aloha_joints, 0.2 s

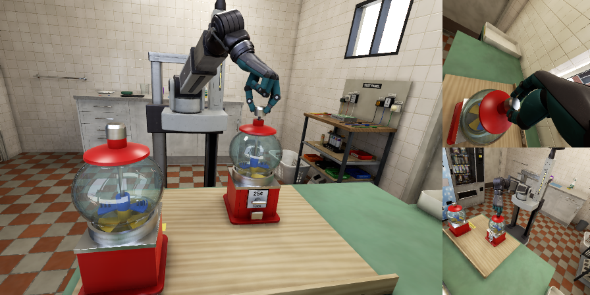R joints -10 108 119 23 -77 -45, 680 187 325, 9 -5 -99, 59 81 2, 24, tips 14 27 122, 24 67 123, 6 66 123, -8 29 64, -17 31 56. Torso joints 655. Base. Camera 1234 -17 401, -93 17 -32, 16 98 6
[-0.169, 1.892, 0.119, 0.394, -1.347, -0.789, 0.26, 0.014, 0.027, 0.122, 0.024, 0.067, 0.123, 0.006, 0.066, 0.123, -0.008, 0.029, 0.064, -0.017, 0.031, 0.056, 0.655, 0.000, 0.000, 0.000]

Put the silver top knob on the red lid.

[-0.171, 1.891, 0.118, 0.393, -1.344, -0.787, 0.10, 0.015, 0.044, 0.118, 0.023, 0.060, 0.122, 0.006, 0.058, 0.120, -0.008, 0.029, 0.062, -0.016, 0.031, 0.057, 0.655, 0.000, 0.000, 0.000]
